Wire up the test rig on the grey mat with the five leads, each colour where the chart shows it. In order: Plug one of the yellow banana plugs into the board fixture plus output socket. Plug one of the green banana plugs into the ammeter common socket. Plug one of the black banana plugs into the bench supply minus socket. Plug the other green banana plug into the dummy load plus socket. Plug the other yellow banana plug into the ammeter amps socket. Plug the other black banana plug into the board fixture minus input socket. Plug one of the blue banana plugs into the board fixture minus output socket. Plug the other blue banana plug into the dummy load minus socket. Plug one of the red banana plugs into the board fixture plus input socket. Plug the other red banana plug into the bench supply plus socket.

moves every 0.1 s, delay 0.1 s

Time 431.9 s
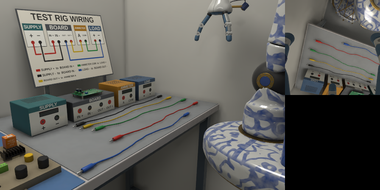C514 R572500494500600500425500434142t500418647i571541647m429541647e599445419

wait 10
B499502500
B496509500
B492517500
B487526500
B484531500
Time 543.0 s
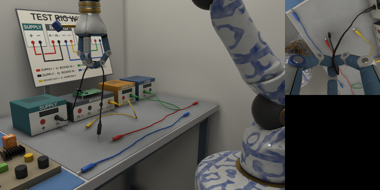C514 R459520425500600500508500600000t500494634i505503636m494503635e533472395

hold
hold
hold
hold
hold
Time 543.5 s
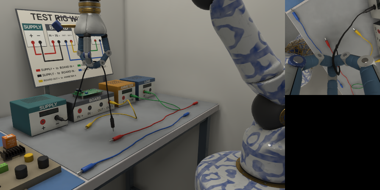C514 R459520425500600500508500600000t500494634i505503636m494503635e533472395

hold
hold
hold
hold
hold
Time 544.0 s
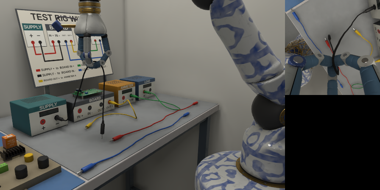C514 R459520425500600500508500600000t500494634i505503636m494503635e533472395

hold
hold
hold
hold
hold
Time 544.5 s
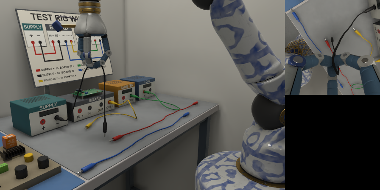C514 R459520425500600500508500600000t500494634i505503636m494503635e533472395

hold
hold
hold
hold
hold
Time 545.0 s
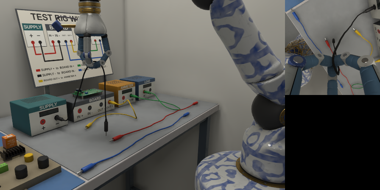C514 R459520425500600500508500600000t500494634i505503636m494503635e533472395

hold
hold
hold
hold
hold
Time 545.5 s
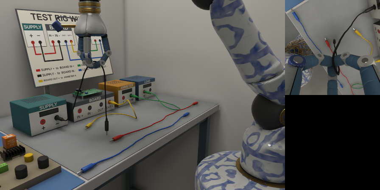C514 R459520425500600500508500600000t500494634i505503636m494503635e533472395

hold
hold
hold
hold
R500499501
R501500504
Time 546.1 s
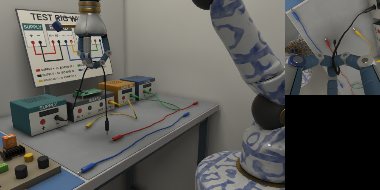C514 R459520425500600500508500600000t500494634i505503636m494503635e533472395

R501501508
R502502515
R502502522
R502503528
R503505531
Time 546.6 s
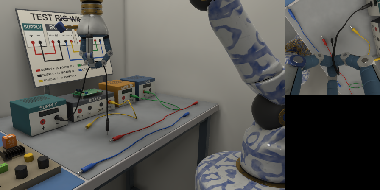C514 R460520431500600500508500600000t500494634i505503636m494503635e532472397

R503507532
R501510530
R497517516e492507503
R494523499
R492526486
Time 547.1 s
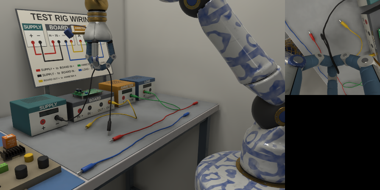C514 R461525446500600500508500600000t500494634i505503636m494503635e528476403

R491525482
R491525480
R491525480
R491525480
R491524480
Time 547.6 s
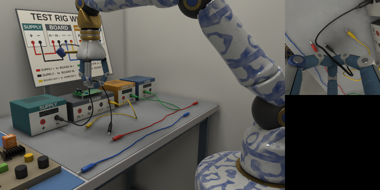C514 R456539437500600500508500600000t500494634i505503636m494503635e527477398

R491524479
R492524479
R492524479
R492524479
R492524479
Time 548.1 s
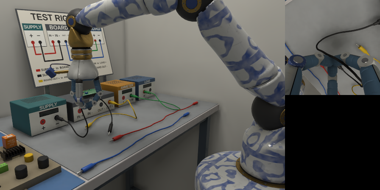C514 R451552426500600500508500600000t500494634i505503636m494503635e524478393

R492524478
R492523479
R492523479
R492524478
R492523478
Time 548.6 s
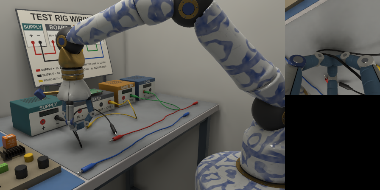C514 R447565415500600500508500600000t500494634i505503636m494503635e520482389

R494520481
R495517485
R496512490
R497507494
R499503497
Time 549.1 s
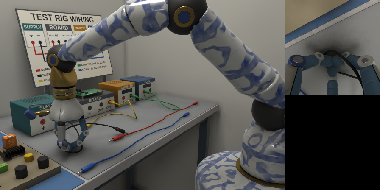C514 R443575406500600500508500600000t500494634i505503636m494503635e517486385

hold
hold
hold
hold
Rt500509493i487492488m513493489
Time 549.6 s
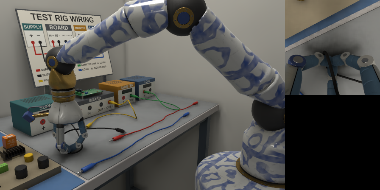C514 R443576405500600500508500600000t500494634i505503636m494503635e516486385

Rt500498496i498499493m501499494
Rt500486498i512507496m489507497
Rt500482500i516510497m484509498
hold
Rt500492500
hold
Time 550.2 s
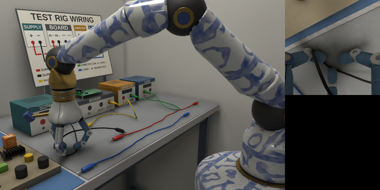C514 R443576405500600500508500600030t500476634i519511632m481511632e516486385

R500499500
R500497500
R500494500
R500489500
R500484500
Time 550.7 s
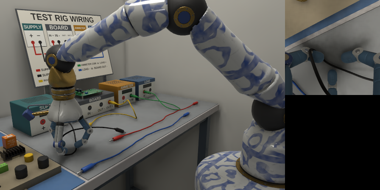C514 R443574405500600500508500600034t500475632i521513632m478512633e517486385

R500481500
R500481500
R500484500
R500489500
R500494500
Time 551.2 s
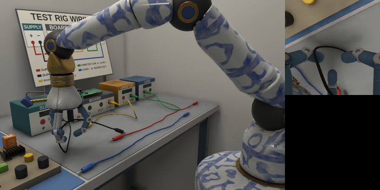C514 R443565405500600500508500600034t500475632i522513632m478512633e519484385

hold
hold
hold
Rt500506500i496497500m504498500
hold
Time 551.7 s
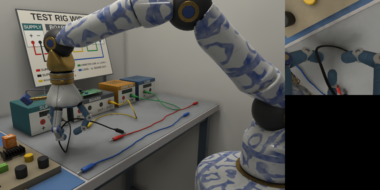C514 R443564405500600500508500600034t500475632i521513632m478512633e519483385

Rm504498500
Rt500503500i496498500m505498500
Rt500503500i496498500m504498500
Ri496498500m504497500
Rt500504500i496498500m504497500
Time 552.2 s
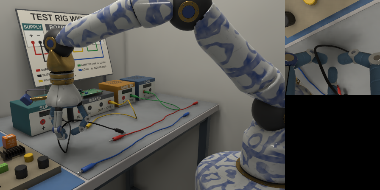C514 R443564405500600500508500600020t500482632i516509632m485509633e519483385

Rt500504500i496498500m504497500
Rt500504500i496498500m505498500
Rt500504500i496498500m505498500
Rt500504500i496497500m505498500
Rt500504500i496497500m505497500
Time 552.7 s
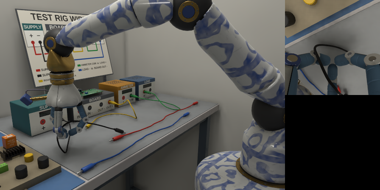C514 R443564405500600500508500600007t500488632i510506632m491506633e519483385

Rt500504500i496497500m505497500
Rt500505500i496498500m505497500
Rt500505500i495498500m505497499
Rt500505499i495497499m506496498
Rt500506499i494497499
Rt500507498i493496498
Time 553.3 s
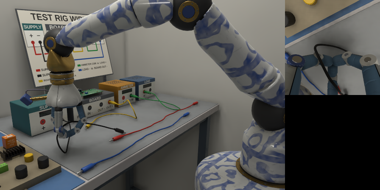C514 R443564405500600500508500600000t500493634i507504635m494504635e519483385

Rt500503498i496498497m505497496
Rt500507495i491495493m510494492
Rt500510492i487492489m514491488
Rt500512491i485491487m516490486
hold
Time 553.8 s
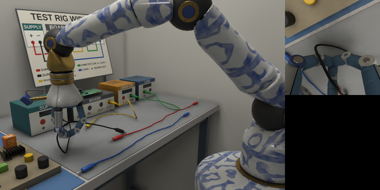C514 R443564405500600500508500600000t500494634i506503635m495504636e519483385

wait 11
R501495503
R503490506
R505482510
R507475514
R508471517
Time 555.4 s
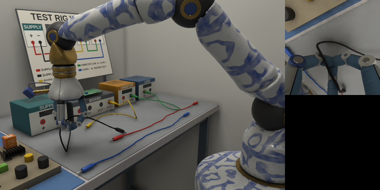C514 R444559408500600500508500600000t500494634i506503635m495503636e520482386

R509469518
R509470518
R509470519
R509472521e504496506
R509473523
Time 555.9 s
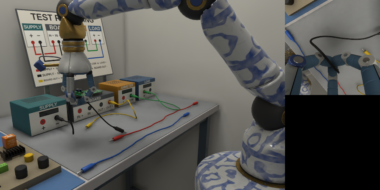C514 R449543418500600500508500600000t500494634i506503635m495503636e525477391

R509475524
R510476526
R510477526
R509478527
R509480529
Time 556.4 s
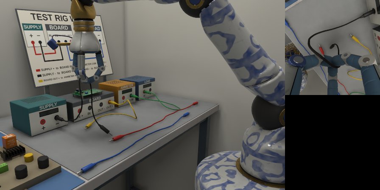C514 R454530431500600500508500600000t500494634i506503635m495503636e527476396

R510482530
R509483529
R508485527
R507487524
R507489521
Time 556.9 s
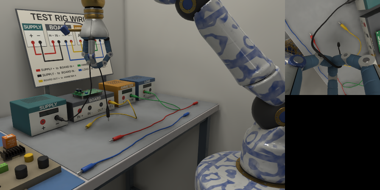C514 R459522446500600500508500600000t500494634i506503635m495503636e526477404

R506491517
R504493513
R502496508
R501498505
R501498502
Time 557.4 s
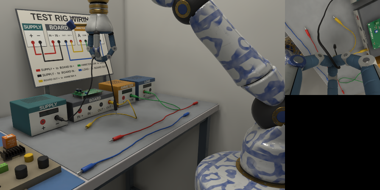C514 R461518453500600500508500600000t500494634i506503635m495503636e525479409

hold
hold
R500500500
hold
hold
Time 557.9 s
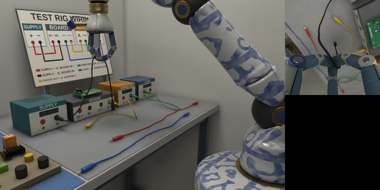C514 R461518453500600500508500600000t500494634i506503635m495503636e525480410

hold
hold
hold
hold
hold
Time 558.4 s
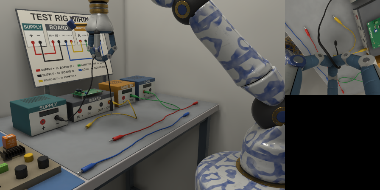C514 R461518453500600500508500600000t500494634i506503635m495503636e525480410

hold
hold
hold
hold
hold
hold
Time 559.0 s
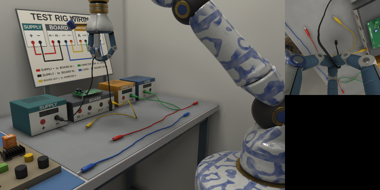C514 R461518453500600500508500600000t500494634i506503635m495503636e525480410

hold
hold
hold
hold
hold
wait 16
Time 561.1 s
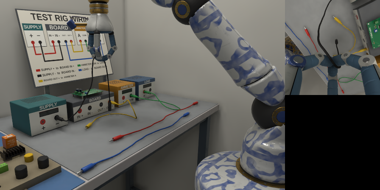C514 R461518453500600500508500600000t500494634i506503635m495503636e525480410

hold
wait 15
R501503500
R501508500
R503516499
R504523498
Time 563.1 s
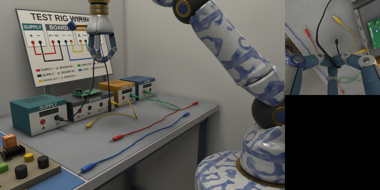C514 R461519453500600500508500600000t500494634i506503635m495503636e526479409

R506528494
R508531489
R509529483
R510527479
R510525476
